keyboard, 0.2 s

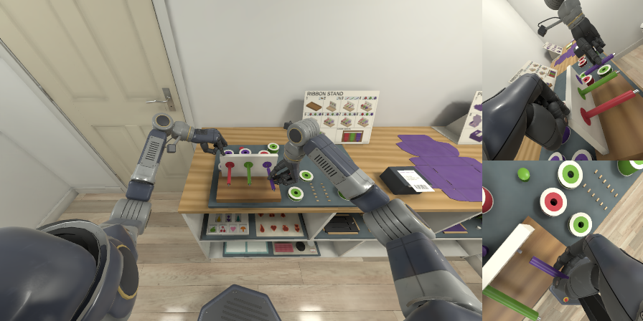R 124 496 392, -65 76 -3, 75 65 6, 8, tips 14 35 125, 24 57 126, 6 58 125, -10 43 56, -22 42 51. L -78 445 482, 44 90 5, -89 44 -8, 0, tips 21 -44 80, 17 -51 125, 6 -44 74, -10 -40 66, -22 -39 60. Base. Head 14 45. Camera 630, 0 71 70, 100 0 0

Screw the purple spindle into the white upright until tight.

R> a5 f1 w1 e2 l2 x7
